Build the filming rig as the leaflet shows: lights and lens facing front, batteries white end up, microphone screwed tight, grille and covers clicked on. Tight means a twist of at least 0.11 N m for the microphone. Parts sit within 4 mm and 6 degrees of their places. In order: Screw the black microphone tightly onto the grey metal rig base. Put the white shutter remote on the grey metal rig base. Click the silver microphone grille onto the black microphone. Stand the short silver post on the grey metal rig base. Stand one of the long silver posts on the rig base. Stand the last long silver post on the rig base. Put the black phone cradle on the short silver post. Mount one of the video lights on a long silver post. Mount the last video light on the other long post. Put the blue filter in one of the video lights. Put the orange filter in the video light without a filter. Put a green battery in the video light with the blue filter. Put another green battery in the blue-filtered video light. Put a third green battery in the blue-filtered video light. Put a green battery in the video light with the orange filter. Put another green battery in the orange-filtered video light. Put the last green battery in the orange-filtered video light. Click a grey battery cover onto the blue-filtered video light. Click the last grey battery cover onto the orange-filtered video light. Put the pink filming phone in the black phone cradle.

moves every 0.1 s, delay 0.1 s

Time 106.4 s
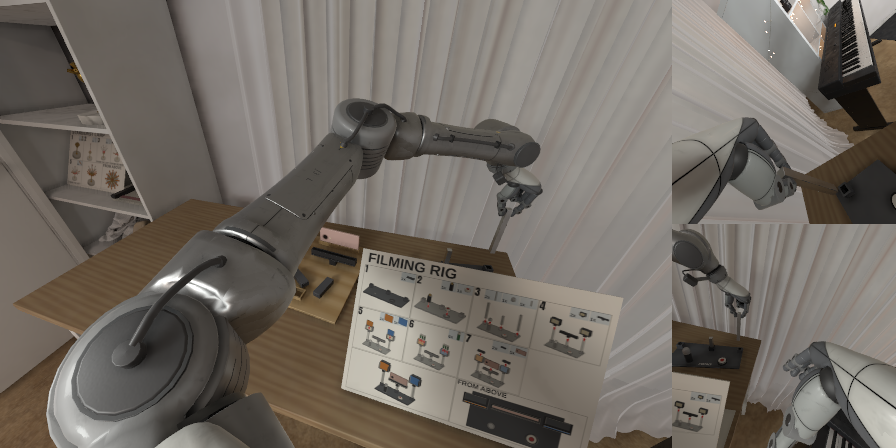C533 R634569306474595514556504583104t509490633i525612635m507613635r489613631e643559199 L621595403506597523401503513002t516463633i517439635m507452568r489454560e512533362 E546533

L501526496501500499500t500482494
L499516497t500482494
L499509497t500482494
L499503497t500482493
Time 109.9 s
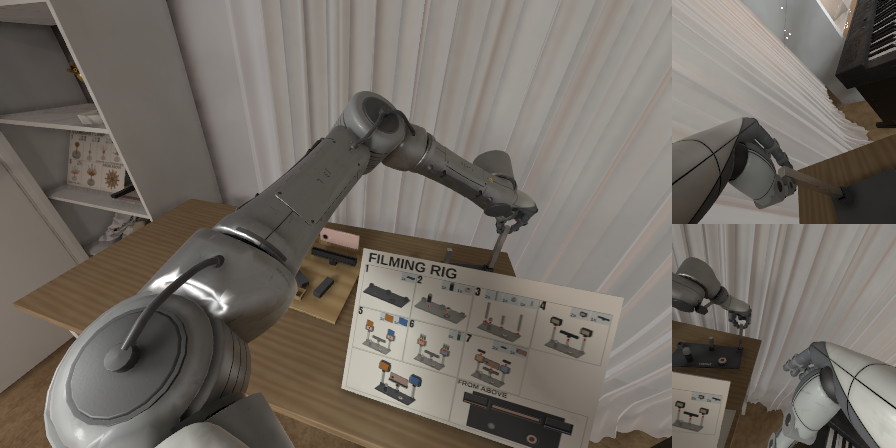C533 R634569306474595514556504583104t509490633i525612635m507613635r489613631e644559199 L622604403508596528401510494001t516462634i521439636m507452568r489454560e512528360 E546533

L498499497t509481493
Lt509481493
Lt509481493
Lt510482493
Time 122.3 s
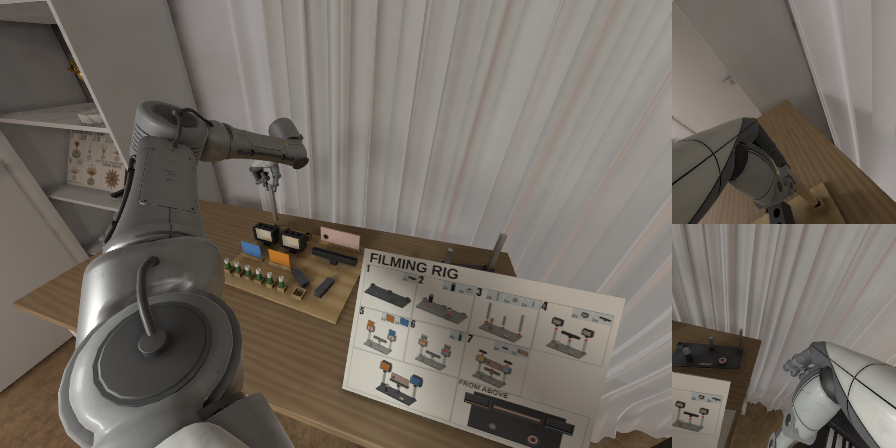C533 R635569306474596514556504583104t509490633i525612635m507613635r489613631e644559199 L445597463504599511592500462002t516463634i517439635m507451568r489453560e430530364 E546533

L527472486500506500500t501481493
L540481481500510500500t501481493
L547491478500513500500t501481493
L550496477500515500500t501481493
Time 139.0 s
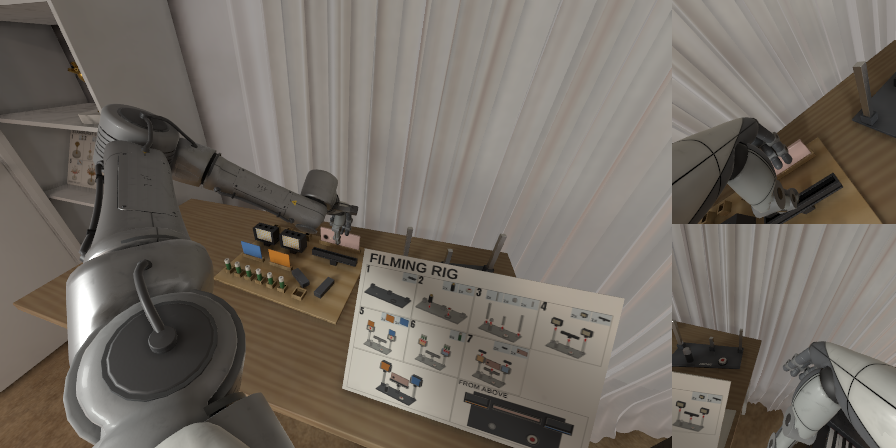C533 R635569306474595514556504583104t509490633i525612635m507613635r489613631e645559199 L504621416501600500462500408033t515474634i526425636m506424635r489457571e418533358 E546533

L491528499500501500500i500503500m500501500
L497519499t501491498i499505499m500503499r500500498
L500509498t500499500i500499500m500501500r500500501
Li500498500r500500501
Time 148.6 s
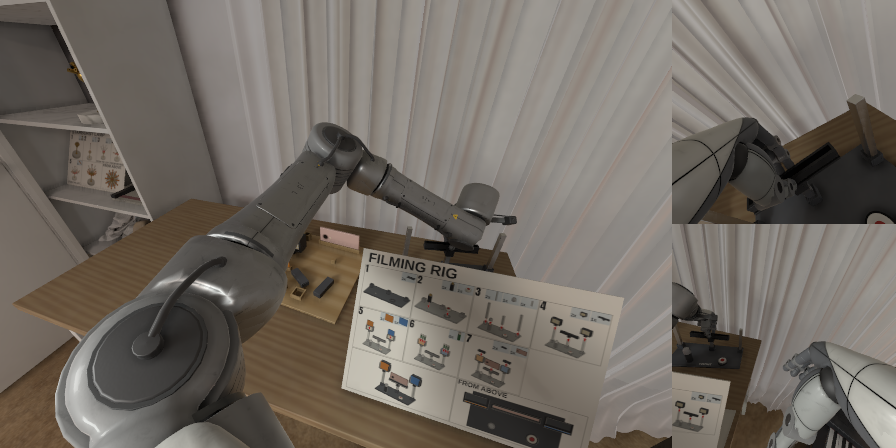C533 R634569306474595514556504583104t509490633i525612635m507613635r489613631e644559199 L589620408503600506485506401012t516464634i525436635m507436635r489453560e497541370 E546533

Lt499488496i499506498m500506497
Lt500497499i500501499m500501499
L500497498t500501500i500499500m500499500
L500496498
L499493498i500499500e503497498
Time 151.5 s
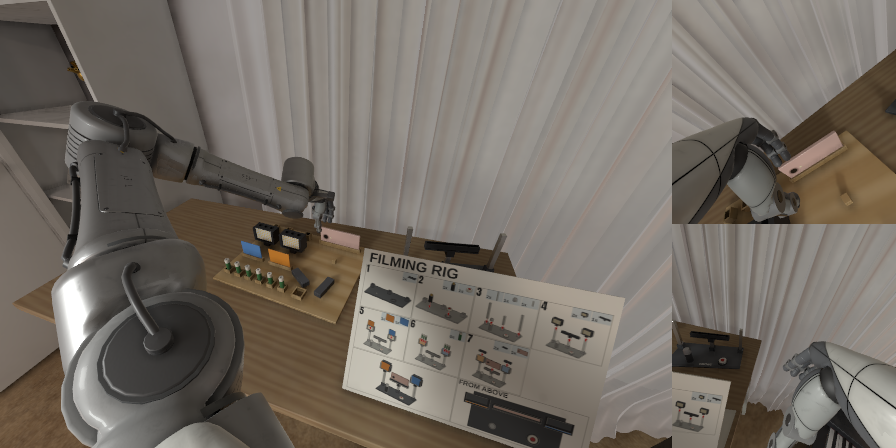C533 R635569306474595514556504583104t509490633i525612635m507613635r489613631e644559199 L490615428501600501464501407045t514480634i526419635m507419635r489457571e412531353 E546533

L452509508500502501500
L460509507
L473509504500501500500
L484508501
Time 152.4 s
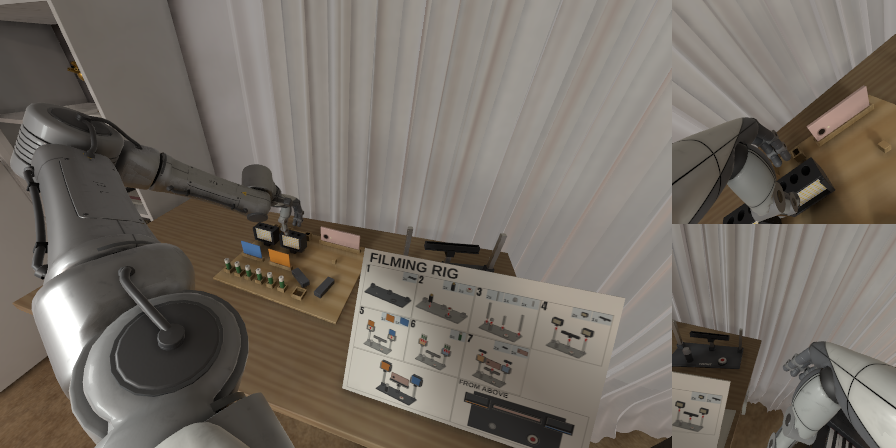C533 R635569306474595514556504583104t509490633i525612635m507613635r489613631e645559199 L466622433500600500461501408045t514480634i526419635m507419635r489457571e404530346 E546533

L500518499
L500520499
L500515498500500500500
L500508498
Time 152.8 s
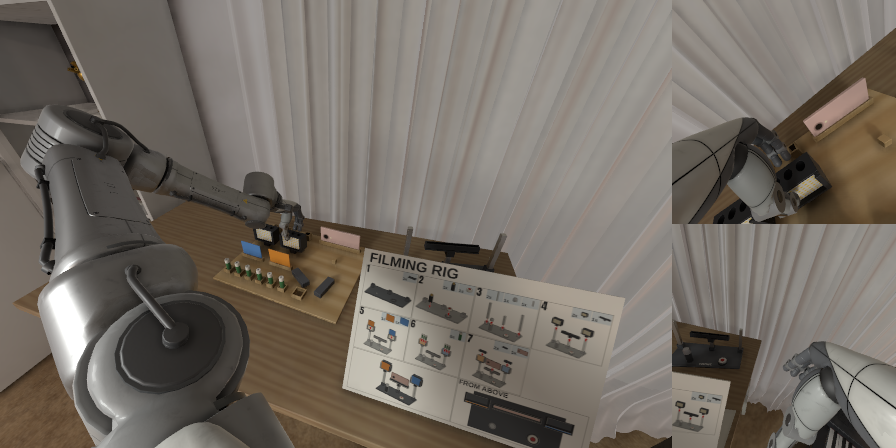C533 R635569306474596514556504583104t509490633i525612635m507613635r489613631e644559199 L466628433500600500461500408045t514480634i526419635m507419635r489457571e407532349 E546533

hold
L500500498500500500500
hold
Lt500498500i500501500m500502500
Lt501495500i500504500m500505500
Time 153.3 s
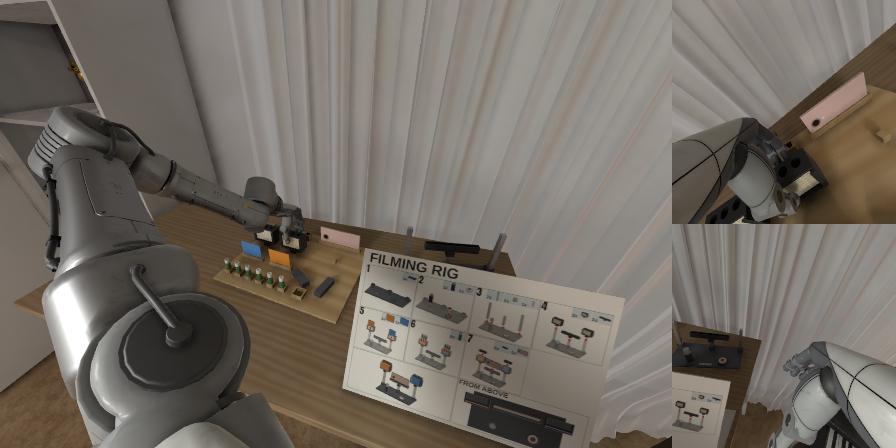C533 R635569306474595514556504583104t509490633i525612635m507613635r489613631e645559199 L466630433500600500461500408044t514479634i526419635m507419635r489457571e407532349 E546533

Li500504500
Lt501496500i500504500m500505500
Lt501497500i500504500m500505500
Lt501497500i500504500m500505500
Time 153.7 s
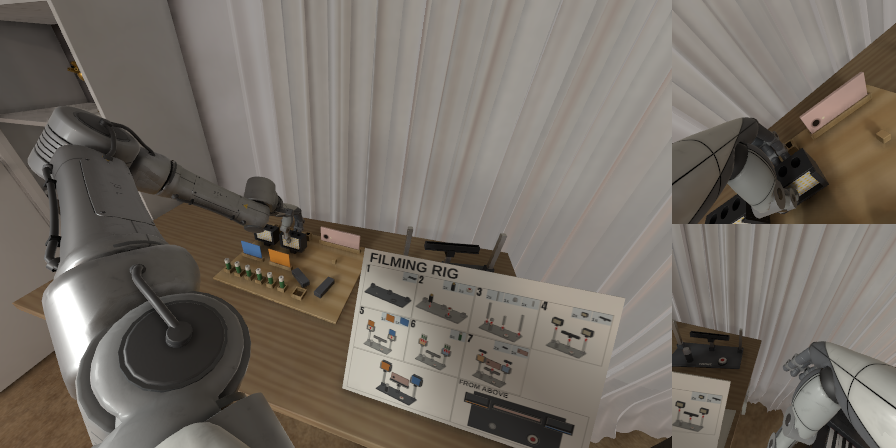C533 R635569306474595514556504583104t509490633i525612635m507613635r489613631e645559199 L466630433500600500461500408033t515474634i526425635m507426635r489457571e407532349 E546533

Lt501496500i500504500m500505500
Lt500501500i500504500m500499500
Lt500497499i500501500m500502499
Lt501488497i499504499m500506498r500500498
Lt502480495i499508498m500510497r500500497
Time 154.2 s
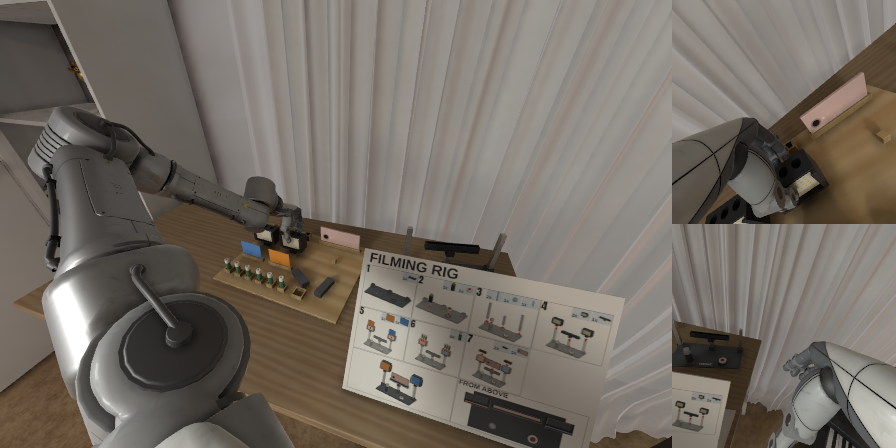C533 R635569306474595514556504583104t509490633i525612635m507613635r489613631e645559199 L466630433500600500461500408029t515473634i526427635m507428635r489457571e407532349 E546533

Lt502478494i499509497m499510496r500500497
Lt502479494i499510497m499511496r500500497
Lt502479494r500500497
Lt502479494r500500497
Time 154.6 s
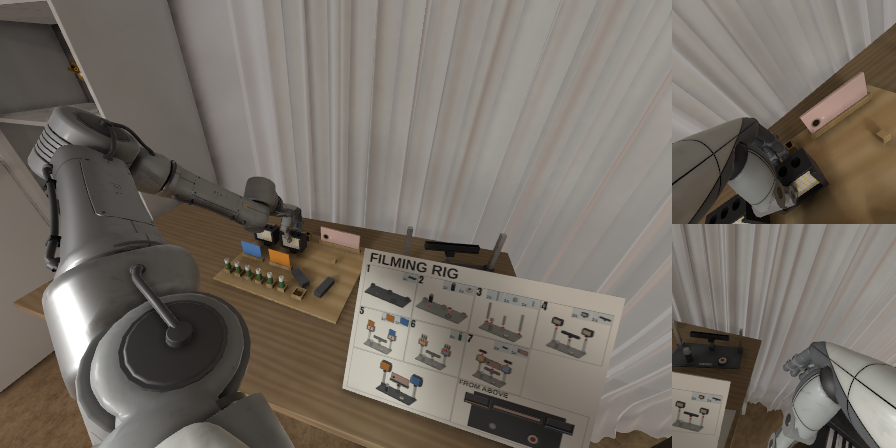C533 R635569306474595514556504583104t509490633i525612635m507613635r489613631e645559199 L466630433500600500461500408028t515472634i526428635m506428635r489457566e407532349 E546533

Lt502479494r500500497
Lt502479494r500499497
Lt501479494r500499497
Lt501479494
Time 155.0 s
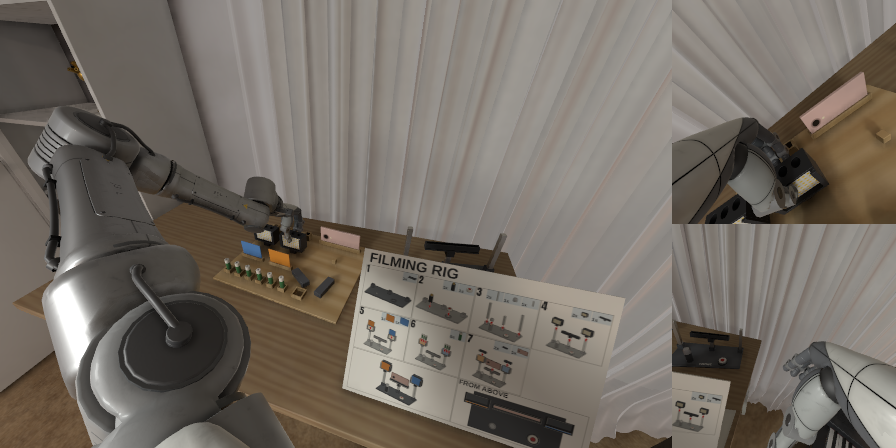C533 R635569306474595514556504583104t509490633i525612635m507613635r489613631e645559199 L466630433500600500461500408028t515472634i526428635m506428635r489456562e407532349 E546533

Lt501479494r500499498
Lt501479494
Lt501479494r499498499
L500498498t501479494
L500494498t501479494
L500490498t501479494
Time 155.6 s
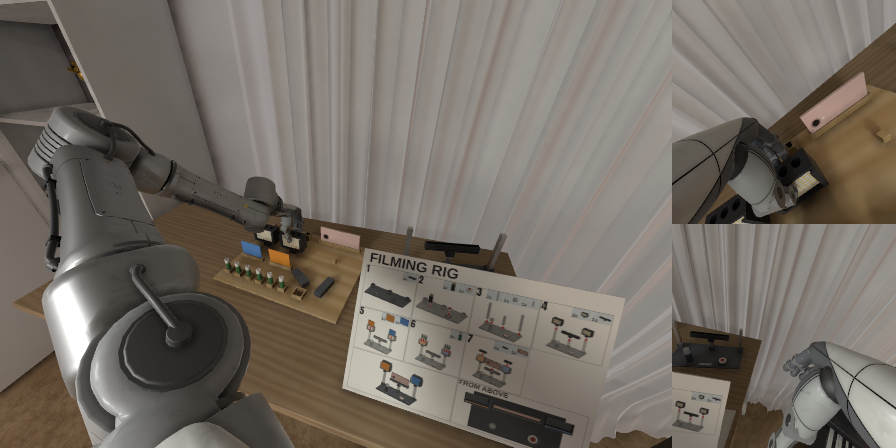C533 R635569306474595514556504583104t509490633i525612635m507613635r489613631e645559199 L466630433500600500461500408028t515472634i526428635m506428635r489453560e407532349 E546533

L500486498t501479494
L500483498t501479494
L500484498t501479494
L500487498t501479494
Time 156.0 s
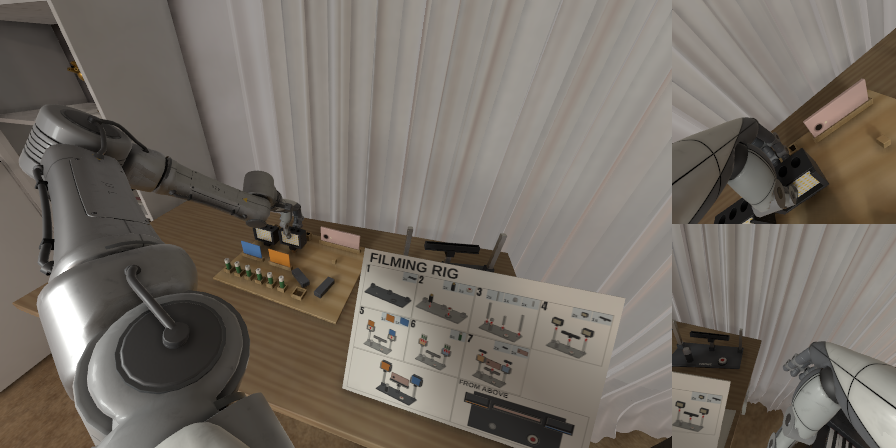C533 R635569306474595514556504583104t509490633i525612635m507613635r489613631e645559199 L466624433500600500461500408028t515472634i526428635m506428635r488453560e405531347 E546533

L500493498t501479494
Lt501479494
Lt501479494
Lt501479494
L500497498t501479494
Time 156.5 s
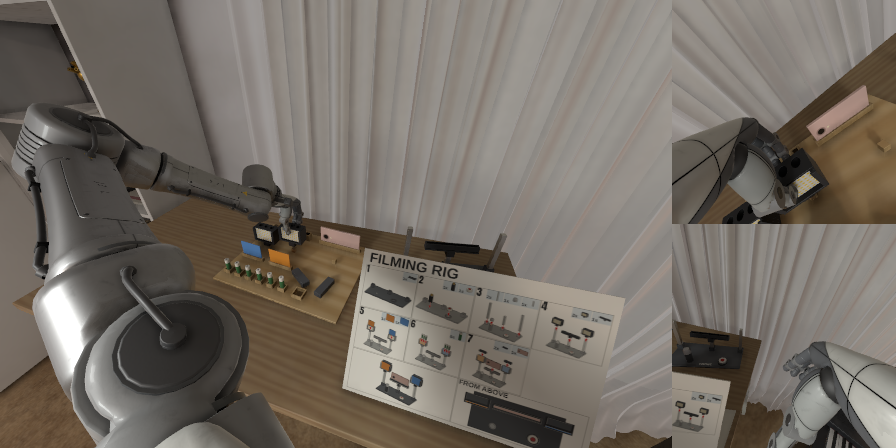C533 R635569306474595514556504583104t509490633i525612635m507613635r489613631e645559199 L466622433500600500461500408028t515472634i526428635m506428635r488453560e404530346 E546533

L500490499t501479494
L500481499t501479494
L502468498t501479494
L504458497t501479494
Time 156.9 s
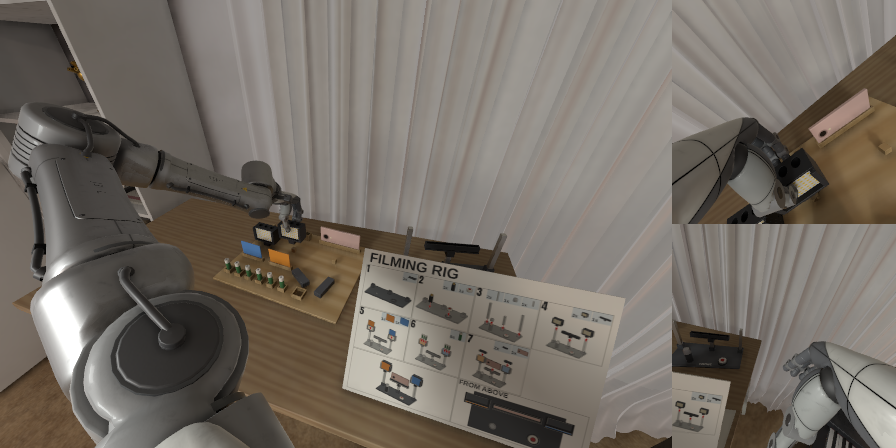C533 R635569306474595514556504583104t509490633i525612635m507613635r489613631e645559199 L466617433500600500461500408028t515472634i526428635m506428635r488453560e403529344 E546533

L512452496t500479494
L523452494500499500500t500479494
L536459492500498500500t500479494
L546469490t500479494
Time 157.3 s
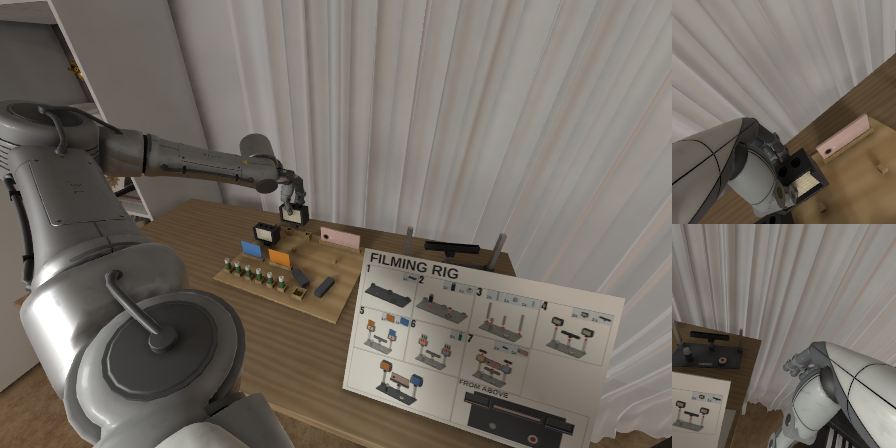C533 R635569306474596514556504583104t509490633i525612635m507613635r489613631e645559199 L472598432501600500462501408028t515472634i526428635m506428635r488453560e402528343 E546533

L552480490500498501500t500479494
L555489489500497500500t500479494
L556494488500497500500t500479494e537497529
L555495488500498500500t500479494
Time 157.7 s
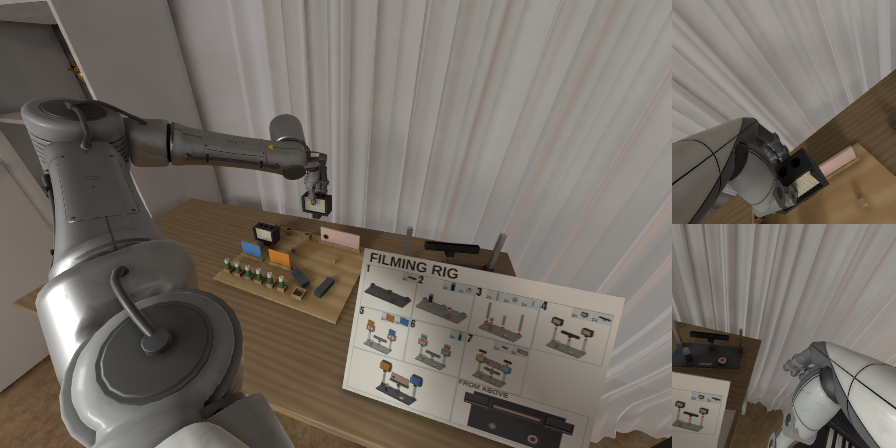C533 R635569306474596514556504583104t509490633i525612635m507613635r489613631e644559199 L494591428500600500465500406028t515472634i526428635m506428635r488453560e413527352 E546533

L556493489501498500500t500479494
L555496488500497500500t500479494
L555495488500497500500t500479494
L555495488500497500500t500479494e550497522
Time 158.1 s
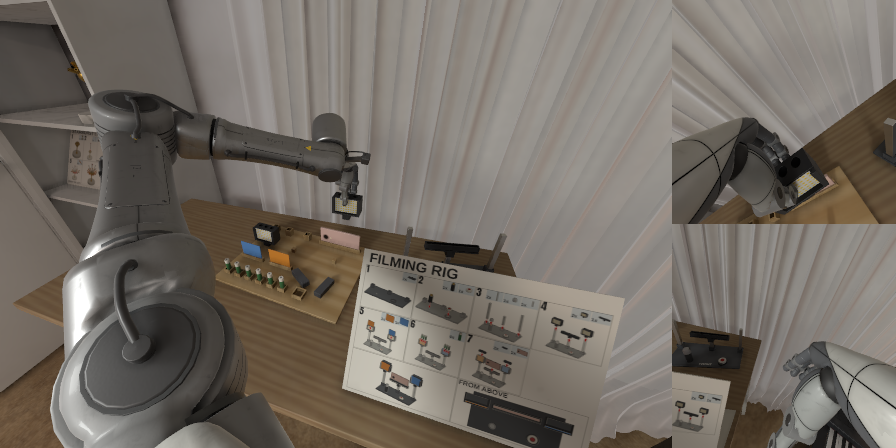C533 R635569306474596514556504583104t509490633i525612635m507613635r489613631e644559199 L514590424500600500468500405028t515472634i526428635m506428635r488453560e424526360 E546533

L556495488501497500500t500479494e553495519
L556495488501497500500t500479494
L555494488501496500500t500479494
L555495488500496499500t500479494
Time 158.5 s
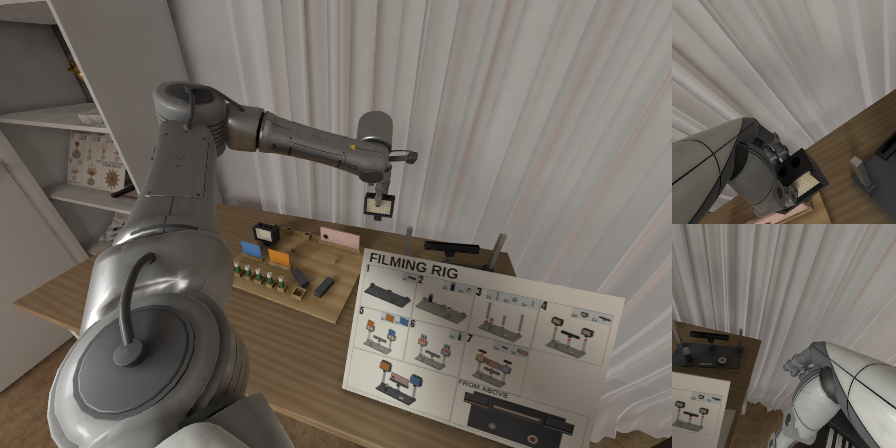C533 R635569306474596514556504583104t509490633i525612635m507613635r489613631e644559199 L540588419500600500473500404028t515472634i526428635m506428635r488453560e449524368 E546533

L556495488500497499500t500479494
L555495488501497500500t500479494e560501505
L555494488501497500500t500479494e561500501
L555494488501497500500t500479494e561503498
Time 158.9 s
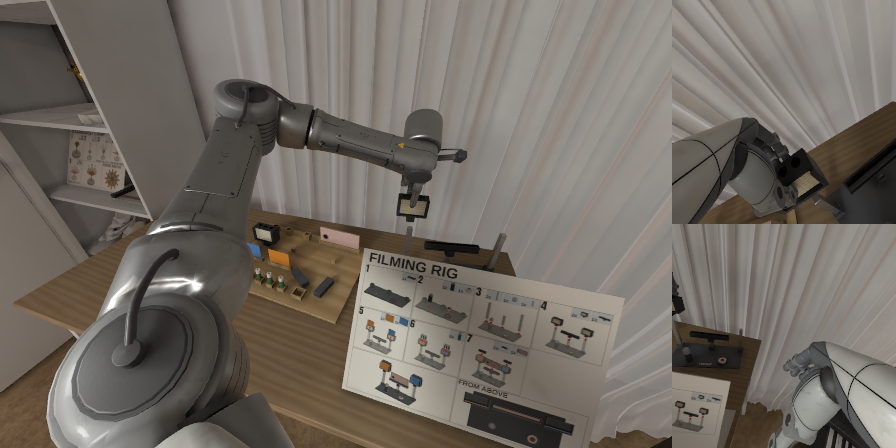C533 R635569306474596514556504583104t509490633i525612635m507613635r489613631e644559199 L563586415500600500478500402028t515472634i526428635m506428635r488453560e472523370 E546533

L555495488501497500500t500479494e561506495
L555495488501497499500t499479494e562509492
L555495488501497499500t499479494e562509487
L554495488t499479494e563510483
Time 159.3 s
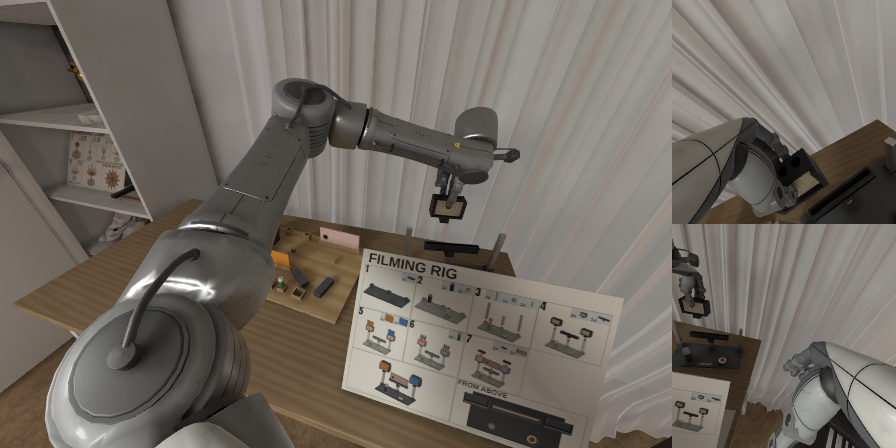C533 R634569306474596514556504583104t509490633i525612635m507613635r489613631e644559199 L586585411500600500483500402028t515472634i526428635m506428635r488453560e495524366 E546533

L554495489501498500500t499479494
L554495489501497499500t499479494
L553499488t499479494
L548504489501498500500t499479494
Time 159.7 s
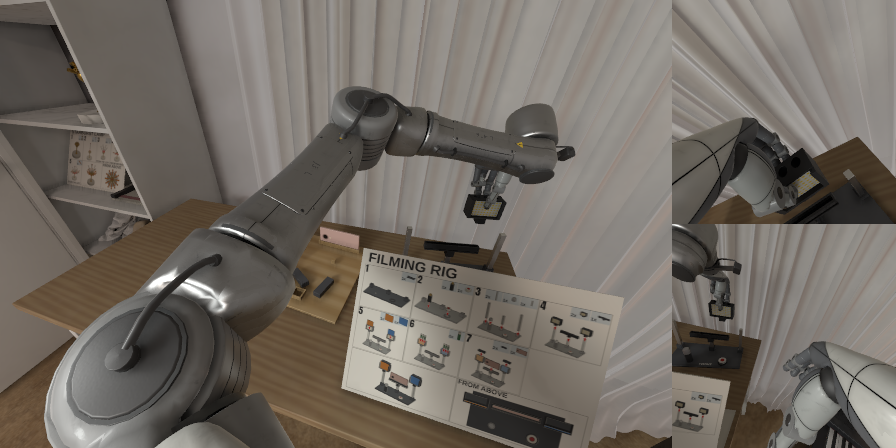C533 R634569306474596514556504583104t509490633i525612635m507613635r489613631e644559199 L609583407500600500486500401028t515472634i526428635m506428635r488453560e519529356 E546533

L533512492t499479494
L518517495t499479494
L505516498502500499500t499479494
L499510498t499479494
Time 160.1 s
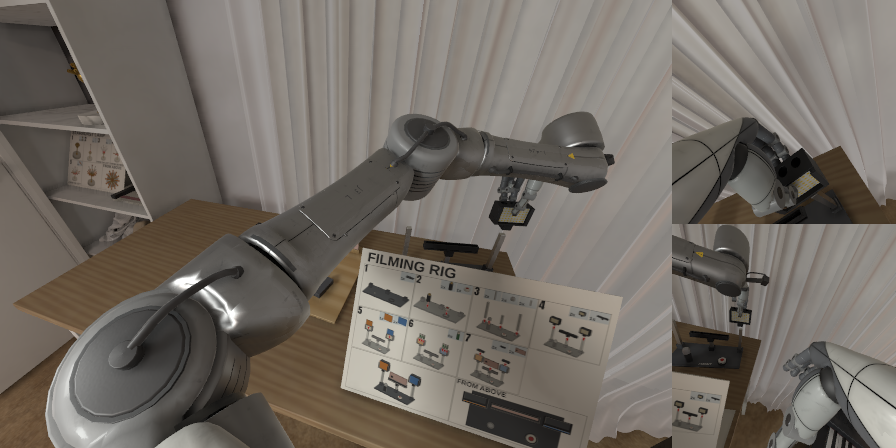C533 R634569306474595514556504583104t509490633i525612635m507613635r489613631e643559200 L621588404499600500488500401028t515472634i526428635m506428635r488453560e531536349 E546533

Lt499479494
L498501498t499479494
Lt499479494
Lt499479494
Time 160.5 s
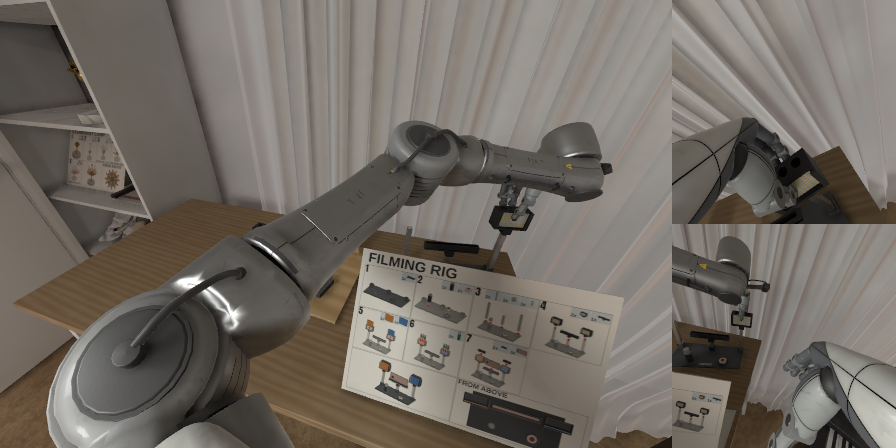C533 R634569306474596514556504583104t509490633i525612635m507613635r489613631e644559200 L622591405500600501488501401028t515472634i526428635m506428635r488453560e531537349 E546533

L498499497t499479494
L498500497t499479494
L498501497500501500500t499479494
L498503497t499479494
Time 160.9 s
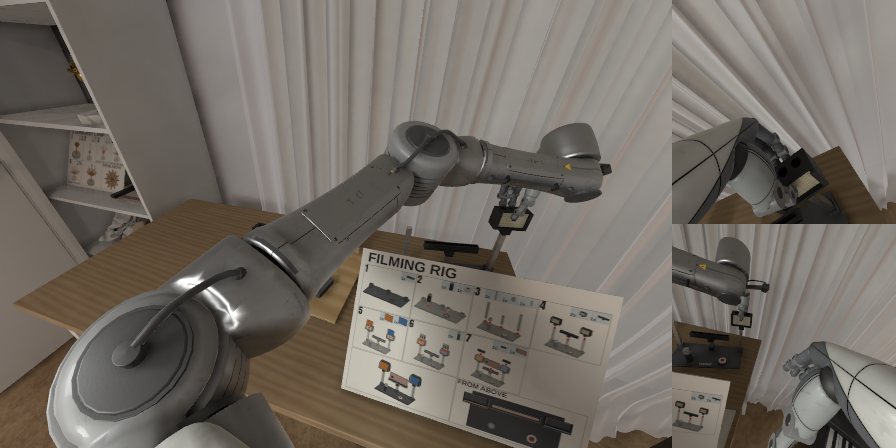C533 R634569306474595514556504583104t509490633i525612635m507613635r489613631e644559200 L622591405500600501488501401028t515472634i526428635m506428635r488453560e531537349 E546533

L498504498t499480494
L498504498t499480494
L498505497t498480494
L498505497t498480494i498510497
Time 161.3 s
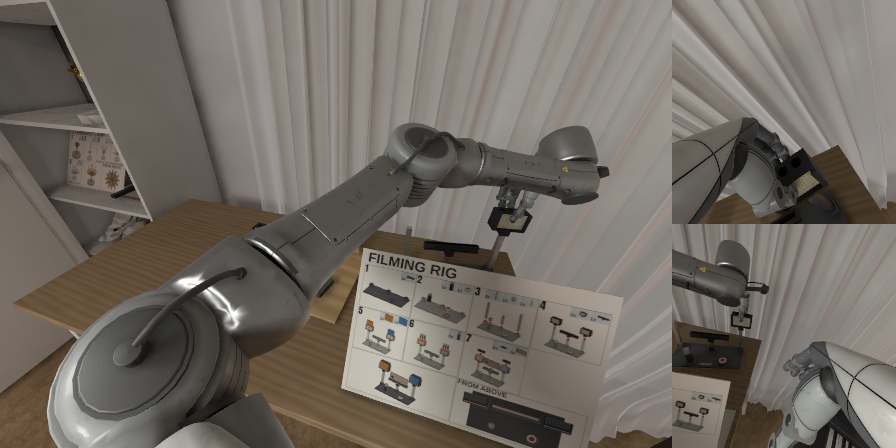C533 R634569306474595514556504583104t509490633i525612635m507613635r489613631e644559200 L622593405500600501487501401028t515472634i526428635m506428635r488453560e531538350 E546533

L498504498t498480494e508507494
L498504497500501499500t498480494
L499503497t498479494
L498504498500501500500t498479494
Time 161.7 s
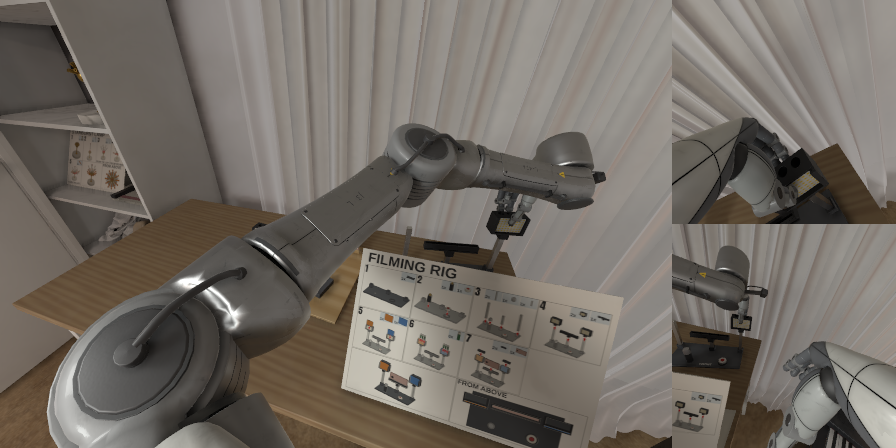C533 R634569306474595514556504583104t509490633i525612635m507613635r489613631e643559200 L622595404500600501486501401028t515472634i525428635m506428635r488453560e530538351 E546533

L499504498t498480494
L499503497t498479494
Lt498479494
Lt498480494
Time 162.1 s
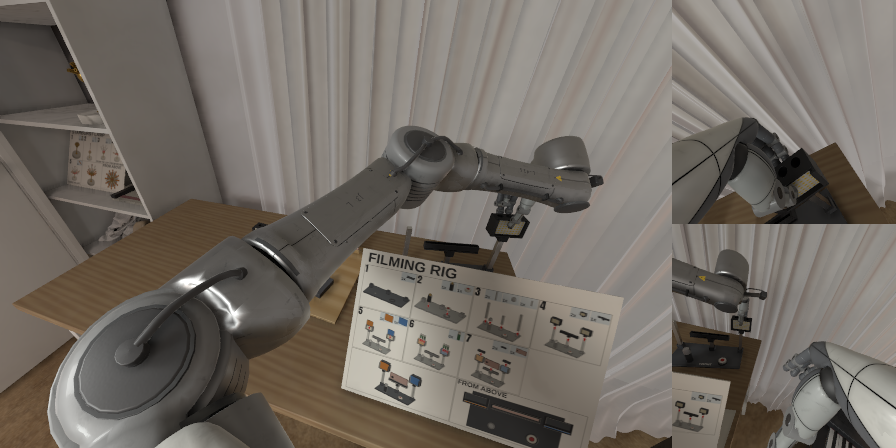C533 R634569306474595514556504583104t509490633i525612635m507613635r489613631e643559200 L622597405500600501485501401028t515472634i525428635m506428635r488453560e530539350 E546533

Lt498480494
Lt498480494
Lt498479494
L498499497t497479494
L497500497t497480494
Lt497480494
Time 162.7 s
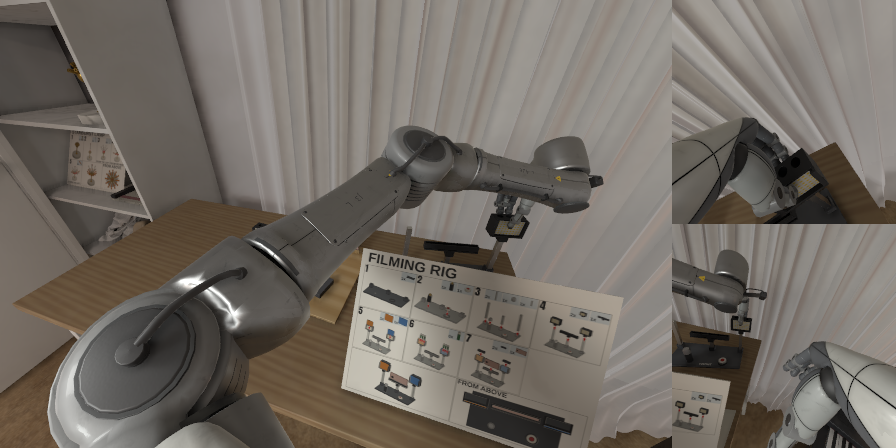C533 R634569306474595514556504583104t509490633i525612635m507613635r489613631e644559200 L622597404500600501485501401028t515472634i525428635m506428635r488453560e530539351 E546533

Lt497480494
Lt497480494
Lt497480494
Lt498490498i500505499m500505499
L499499497t500499500i500500501m500501500
L499497497t500501500i500499500m500499500
L499496498
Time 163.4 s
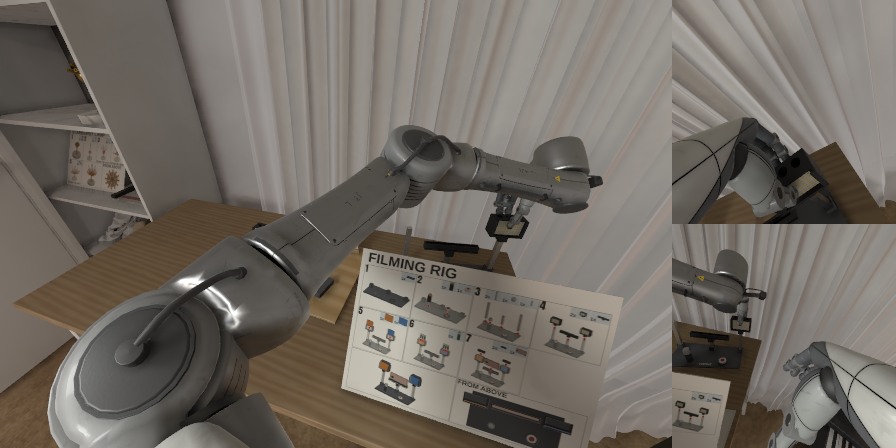C533 R634569306474595514556504583104t509490633i525612635m507613635r489613631e644559200 L622597404500600501485501401030t515474634i525427636m506427636r488453560e530539351 E546533

L498491498t500500499i500499499m500499499
L498484497t500501500i500499500
L492475498t499504500i500495500m500495500
L482468501t499506500i500494500m500493500r500502505
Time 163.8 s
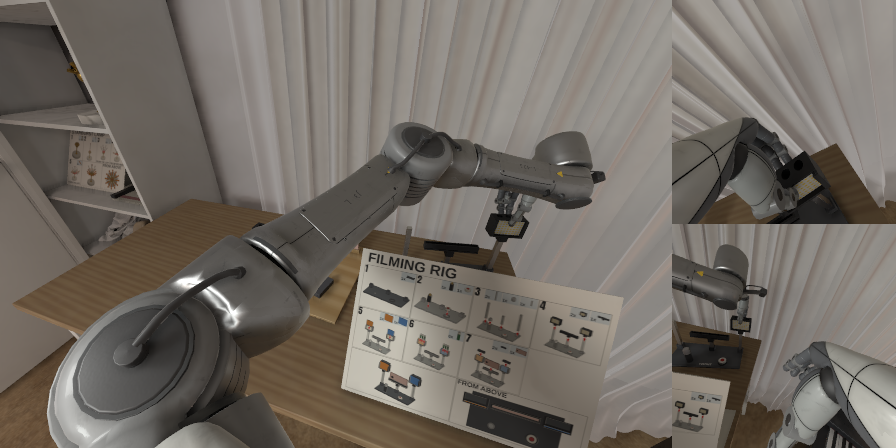C533 R634569306474595514556504583104t509490633i525612635m507613635r489613631e643559199 L621592404500600501485501401033t514475634i525426635m506426635r488453560e529536351 E546533

L468472505500501501500t499504500i500495500r500501505
L454486508m500497500r501501506e461486523
L445500510500502502500r501501506e453489525
L442508510500502502500i500499500
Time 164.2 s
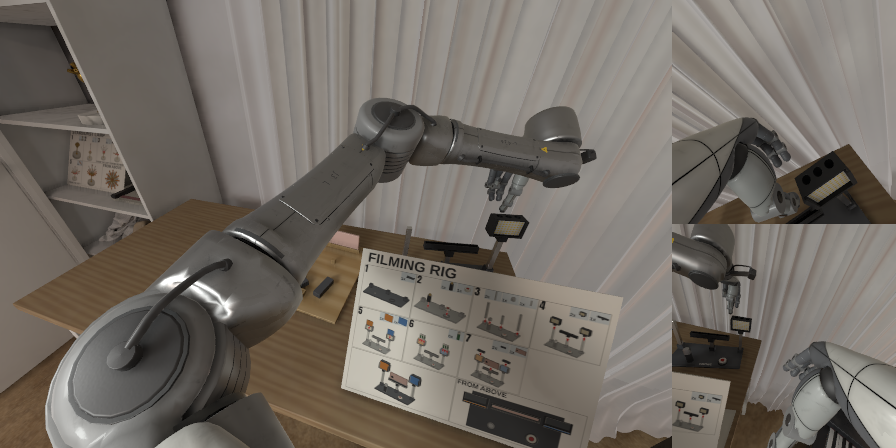C533 R634569306474595514556504583104t509490633i525612635m507613635r489613631e644559200 L607584408500600502484502401044t514480634i525420635m507419635r489455567e511527361 E546533

L443511510499502503500r500501503
L444513510499502503500
L443513510500502503500e455502514
L443513510500502503500r500500501
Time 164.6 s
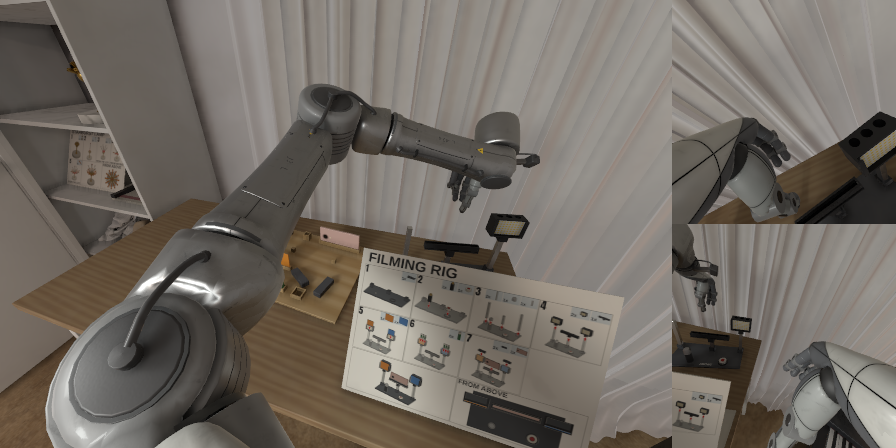C533 R634569306474595514556504583104t509490633i525612635m507613635r489613631e644559199 L584588412497600502481502402045t514480634i525419635m507419635r489456571e488525368 E546533

L443512510500502503500
L443512510500502503500
L444512510500503503500
L445512509500503503500e457503500
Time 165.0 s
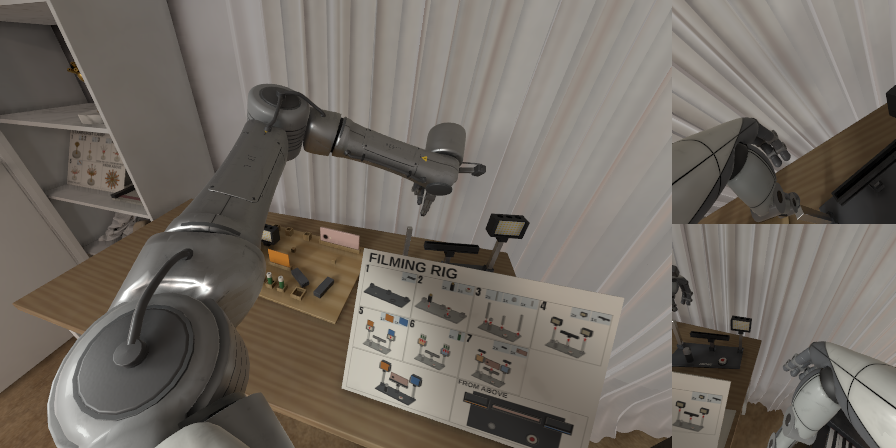C533 R634569306474595514556504583104t509490633i525612635m507613635r489613631e644559199 L560594418493600504478502402045t514480634i525419635m507419635r489456571e467527371 E546533

L444512510500502503500
L444511510500502503500
L444512510500503503500
L444512510500503503500
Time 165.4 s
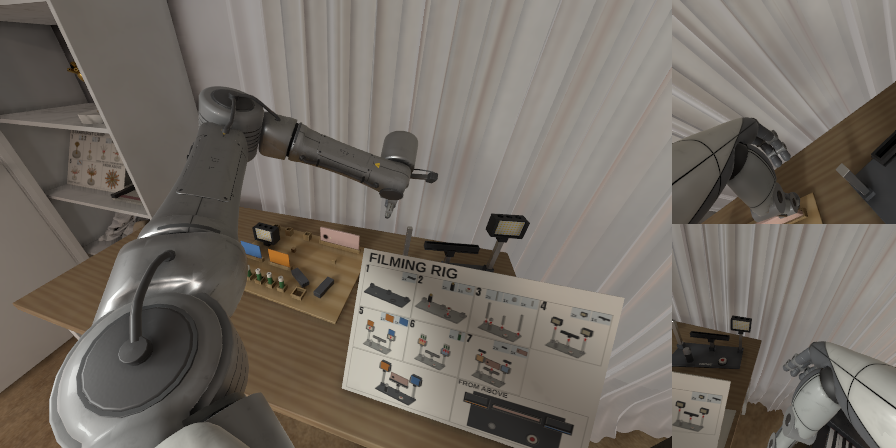C533 R635569306474595514556504583104t509490633i525612635m507613635r489613631e644559199 L537599422490599504474502403045t514480634i525419635m507419635r489456571e448528369 E546533

L444511510500502503500
L444511510500502503500e466502489
L444511510501503503500
L444512510501503503500
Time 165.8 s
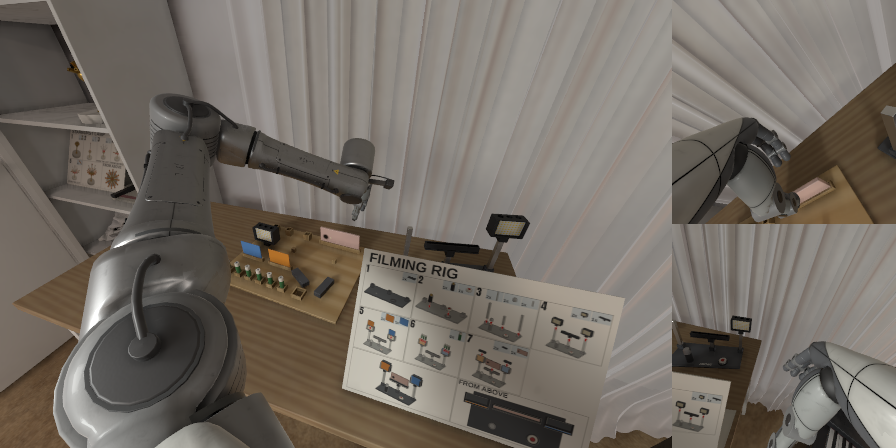C533 R635569306474595514556504583104t509490633i525612635m507613635r489613631e644559199 L514604428486599505470501405045t514480634i525419635m507419635r489456572e431529364 E546533

L444512510501502502500
L445511510500502502500
L444511510500502503500
L444511510501502503500
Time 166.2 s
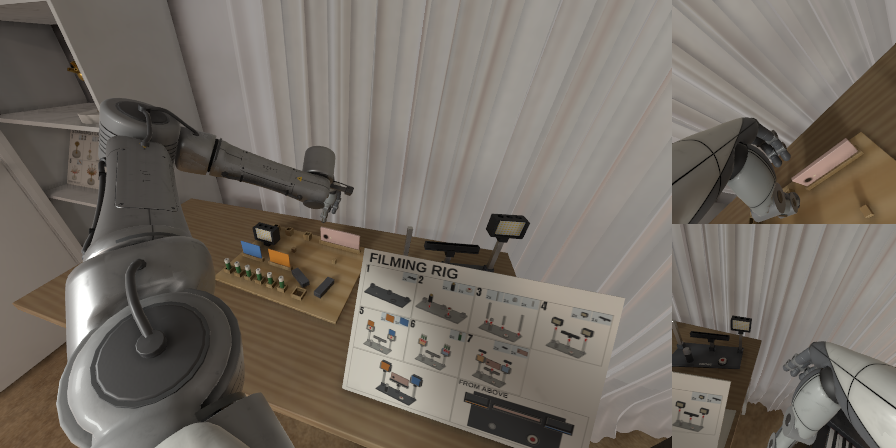C533 R635569306474595514556504583104t509490633i525612635m507613635r489613631e644559199 L491609433483598507466501406045t514480634i525419635m507419635r489456572e417530357 E546533

L444511510501502502500
L444512509501502502500
L444512510501502502500
L444511510501502502500
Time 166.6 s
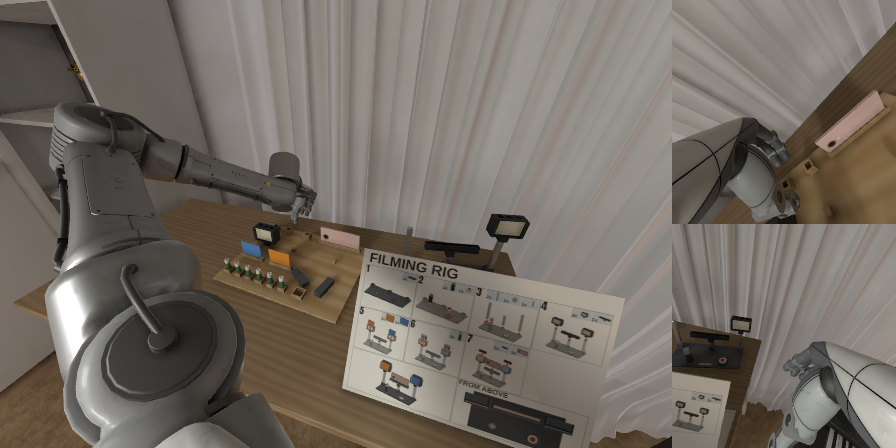C533 R635569306474595514556504583104t509490633i525612635m507613635r489613631e644559199 L467614437479597508463500407045t514480634i525419635m507419635r489456572e407530349 E546533

L447510509500502501500
L451510508500501501500
L461510506501501501500
L474510504
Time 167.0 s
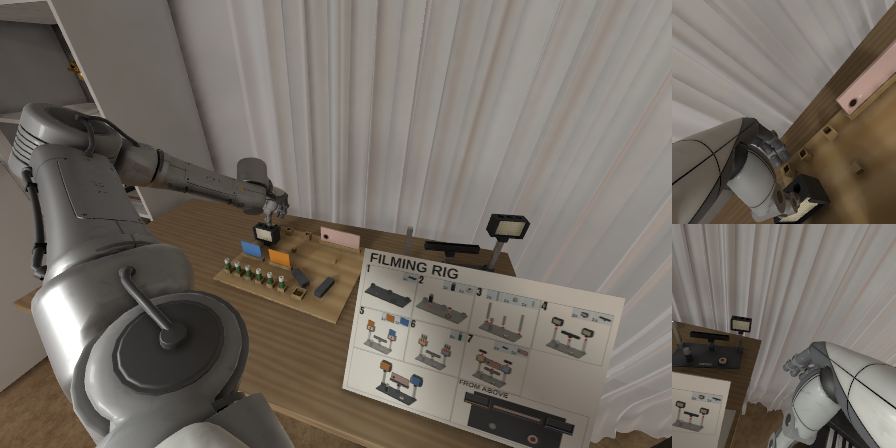C533 R635569306474595514556504583104t509490633i525612635m507613635r489613631e645559199 L446619442478597509461500408045t514480634i525419635m507419635r489456572e403530345 E546533

L487508501
L495504499
hold
hold
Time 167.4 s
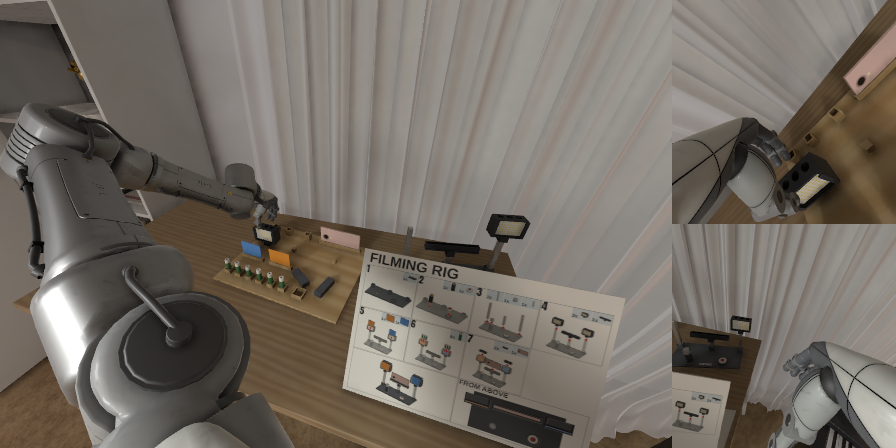C533 R635569306474595514556504583104t509490633i525612635m507613635r489613631e645559199 L441622443478597510461500408045t514480634i525419635m507419635r489456572e403530345 E546533

hold
hold
L501498499
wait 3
L500508498
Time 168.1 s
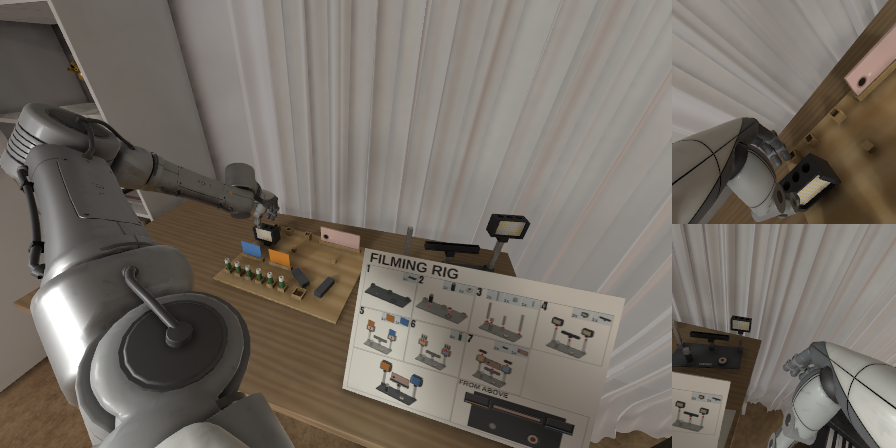C533 R635569306474595514556504583104t509490633i525612635m507613635r489613631e645559199 L441622443478597510461500408045t514480634i525419635m507419635r489456572e403530345 E546533

L500517499
L500520499
L501516498
L500508497
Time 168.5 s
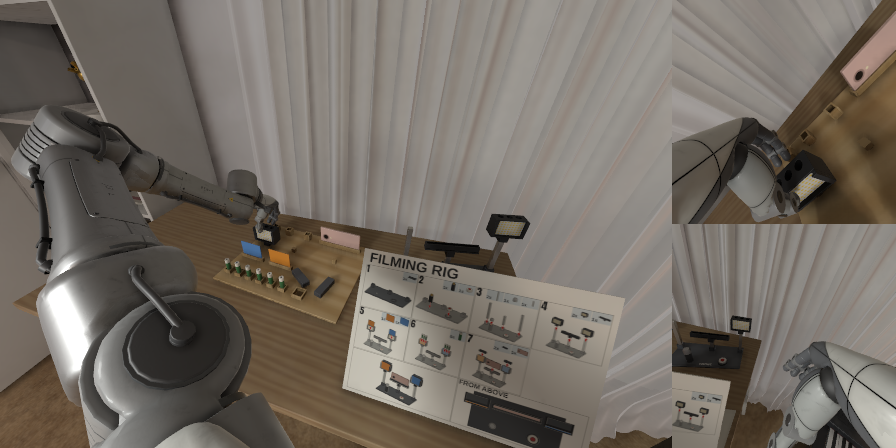C533 R635569306474596514556504583104t509490633i525612635m507613635r489613631e645559199 L441628444477597510461500408045t514480634i525419635m507419635r489456572e405532348 E546533

L500502498
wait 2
Lt500499500i500501500m500501500
Lt501495500i500504500m500504500
Lm500504500
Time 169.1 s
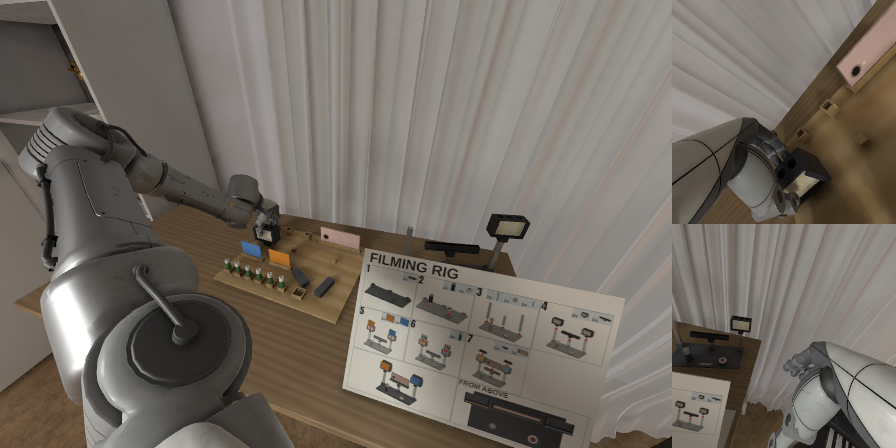C533 R635569306474595514556504583104t509490633i525612635m507613635r489613631e645559199 L441630443478597510461500408043t514479634i525420635m506420635r489456572e406532348 E546533

Lt501496500i500504500m500504500
Lt500497500i500504500m500504500
Lt500497500m500504500
Lt500497500i500504500m500504500
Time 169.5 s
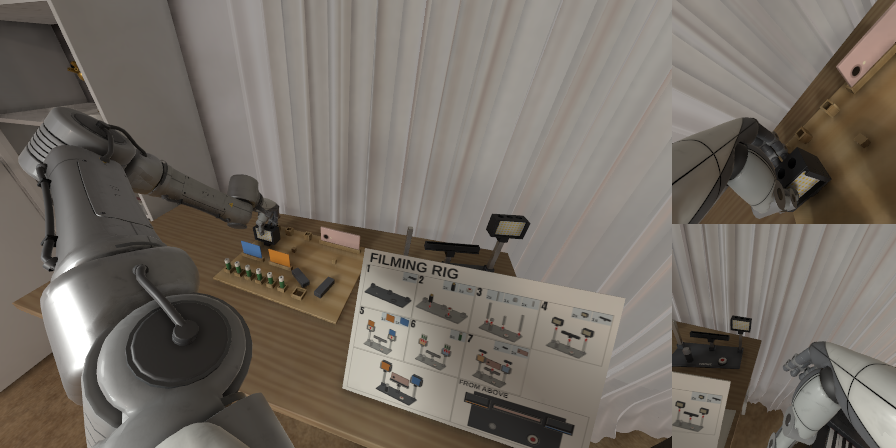C533 R635569306474595514556504583104t509490633i525612635m507613635r489613631e645559199 L441630443478597510461500408033t514474634i525425635m506425635r489456572e406532348 E546533

Lt500501500m500504500
Li500504500m500499500
Lt501492499i500502500m500502499r500500499
Lt502483497i500504499m500506498r500500497
